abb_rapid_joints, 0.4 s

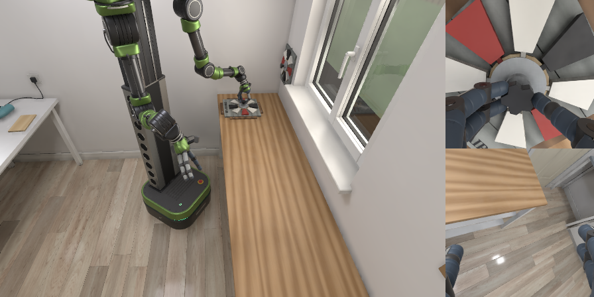R joints 28 5 116 28 -109 36, 548 -396 356, 66 -25 -71, 26 -80 53, 126, tips 0 -75 146, 12 74 147, -12 74 147. L joints 75 9 67 41 -74 87, 261 617 69, 0 0 -100, 99 -12 -1, 25, tips 0 22 145, 12 -20 146, -12 -21 146. Torso joints 796. Base. Camera 988 -907 1092, -38 63 -67, 85 53 1
T_ROB_R: MoveAbsJ [27.7,4.5,116.5,28.3,-109.1,36.2], vmax, fine, tool0;
T_ROB_R: g_MoveTo 126.1;
T_ROB_R: Set_thumb [0.0,-74.9,145.6];
T_ROB_R: Set_index [11.5,73.7,146.7];
T_ROB_R: Set_middle [-11.5,73.7,146.7];
T_ROB_L: MoveAbsJ [74.7,9.1,66.6,41.3,-73.7,86.9], vmax, fine, tool0;
T_ROB_L: g_MoveTo 25.4;
T_ROB_L: Set_thumb [0.0,21.6,145.0];
T_ROB_L: Set_index [11.5,-20.3,145.9];
T_ROB_L: Set_middle [-11.5,-21.5,146.1];
Set_torso [796.0];
Set_base [0.0,0.0,0.0];

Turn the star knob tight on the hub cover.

T_ROB_R: Set_thumb [0.0,-74.8,145.6];
T_ROB_R: Set_index [11.5,73.6,146.8];
T_ROB_R: Set_middle [-11.5,73.6,146.8];
T_ROB_L: MoveAbsJ [71.9,21.5,48.9,25.5,-101.2,39.5], vmax, fine, tool0;
T_ROB_L: g_MoveTo 9.0;
T_ROB_L: Set_thumb [0.0,14.6,142.9];
T_ROB_L: Set_index [11.5,-15.6,144.6];
T_ROB_L: Set_middle [-11.5,-16.9,145.0];
Set_base [0.0,-0.1,0.0];
